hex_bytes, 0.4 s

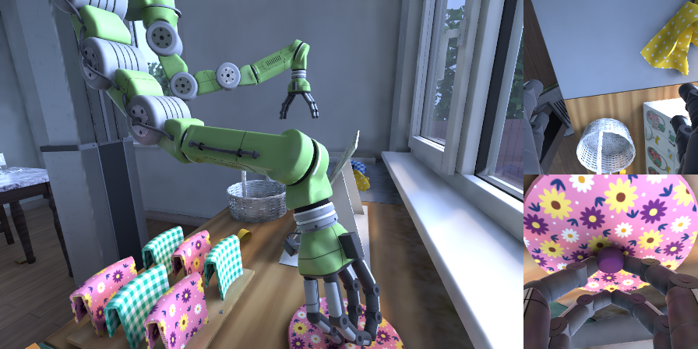R 118 295 275, 28 90 -34, 77 0 63, 18, tips 18 -17 146, 18 17 146, -18 6 143, -18 -6 143. L 159 11 1082, 0 100 0, 86 0 -52, 126, tips 18 74 147, 18 -74 147, -18 -74 147, -18 74 147. Base. Camera 328, -1 24 97, 100 4 0

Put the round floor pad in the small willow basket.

795792443800800800F8F80080080080080780E80080E80D8007F280D801806802800800800000800800800800800800800800800800800800800800800
